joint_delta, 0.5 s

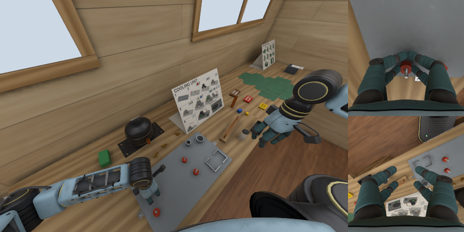R joints 76 118 -65 136 104 -94 -69, 264 -414 250, 0 0 -100, 1 100 0, 36, tips 19 -26 131, 19 27 131, -19 25 131, -19 -26 131. L joints 50 29 -88 123 52 -95 117, 275 46 23, -2 3 -100, -90 -43 0, 0, tips 19 10 127, 19 -4 125, -19 -18 130, -19 19 130. Torso joints 768. Base. Camera 129 -25 619, 67 -20 -72, -28 -96 0

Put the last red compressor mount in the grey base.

R457327548455495448729489t500505499i500494499m500495499r500506499 L502501503503504497500530t500515504i500478506m500493501r500507501 B500500500
